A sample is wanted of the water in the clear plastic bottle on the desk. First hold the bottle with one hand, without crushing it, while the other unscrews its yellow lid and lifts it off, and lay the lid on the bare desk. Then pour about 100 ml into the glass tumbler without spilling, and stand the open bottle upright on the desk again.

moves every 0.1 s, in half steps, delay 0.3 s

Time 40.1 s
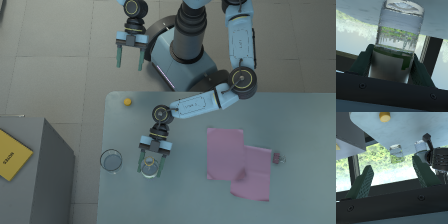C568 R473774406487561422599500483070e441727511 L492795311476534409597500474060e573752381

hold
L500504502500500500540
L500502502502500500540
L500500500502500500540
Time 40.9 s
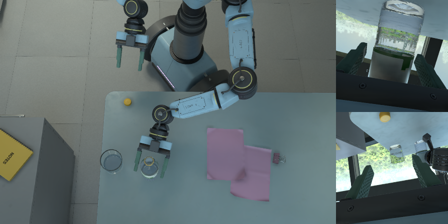C568 R473774406487561422599500483070e441727511 L492795311476534409597500474093e573752381

L512492541
L513486553
L514480562
L515476560
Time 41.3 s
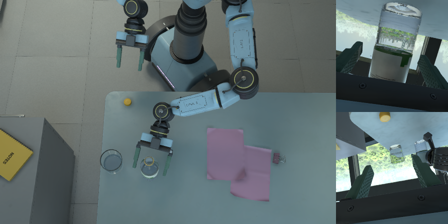C568 R473774406487561422599500483070e441727511 L493795315476534409597500474105e575752381

L513476551e518488502
L509480537e508488501
L506486523
L503494510
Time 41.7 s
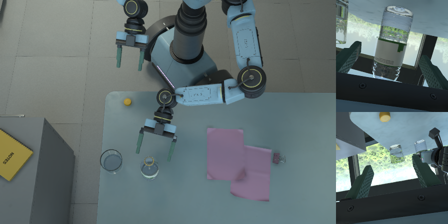C568 R473774406487561422599500483070e441727511 L496791327476534409597500474104e581751381

hold
hold
hold
hold
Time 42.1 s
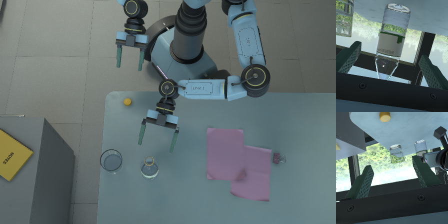C568 R473774406487561422599500483070e440727511 L498788333476534409597500474104e583749381

hold
hold
hold
hold
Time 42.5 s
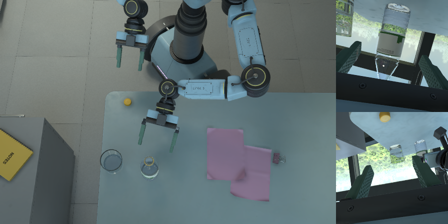C568 R473774406487561422599500483070e440727511 L498788333476534409597500474104e583749381

hold
hold
hold
hold
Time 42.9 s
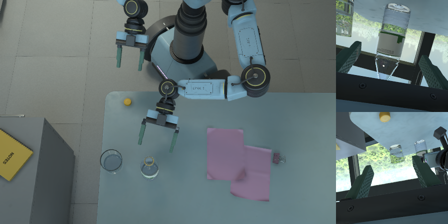C568 R473774406487561422599500483070e440727511 L498788333476534409597500474104e583749381

hold
hold
hold
hold
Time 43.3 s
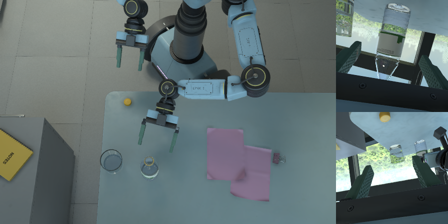C568 R473774406487561422599500483070e440727511 L498788333476534409597500474104e583749381

hold
hold
hold
hold
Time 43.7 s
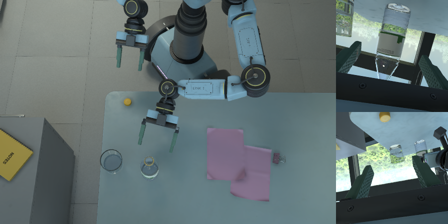C568 R473774406487561422599500483070e440727511 L498788333476534409597500474104e583749381

hold
hold
hold
hold
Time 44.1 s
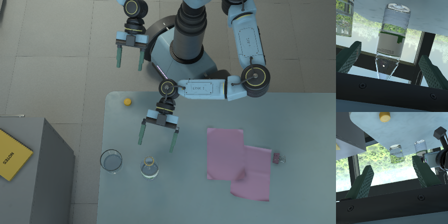C568 R473774406487561422599500483070e440727511 L498788333476534409597500474104e583749381

hold
hold
hold
hold
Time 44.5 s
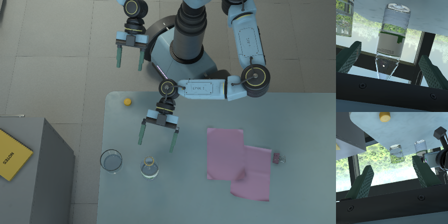C568 R473774406487561422599500483070e440727511 L498788333476534409597500474104e583749381

hold
hold
hold
hold
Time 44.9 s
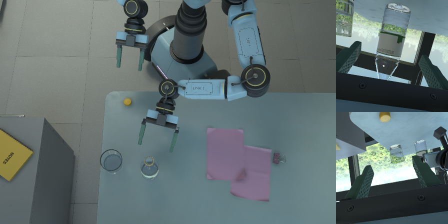C568 R473774406487561422599500483070e440727511 L498788333476534409597500474104e583749381

hold
hold
hold
hold
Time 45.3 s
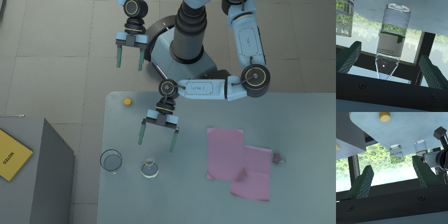C568 R473774406487561422599500483070e440727511 L498788333476534409597500474104e583749381

hold
hold
hold
hold
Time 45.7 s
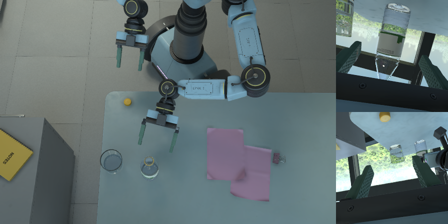C568 R473774406487561422599500483070e440727511 L498788333476534409597500474104e583749381

hold
hold
hold
hold
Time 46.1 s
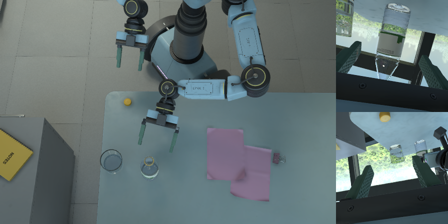C568 R473774406487561422599500483070e440727511 L498788333476534409597500474104e583749381

done
